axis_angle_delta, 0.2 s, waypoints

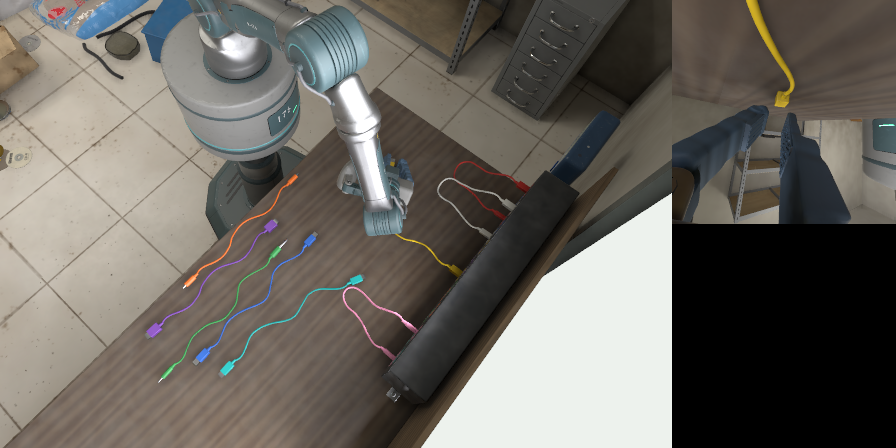R 488 -15 41, -29 81 -51, -96 -26 13, 21. Base. Camera 657 -610 1067, -18 34 -92, 87 50 1

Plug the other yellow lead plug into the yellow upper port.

position: 0.0 -0.2 -1.9; rotation: 0.02 0.26 -0.97 1.1
base: 0.0 0.0 0.0
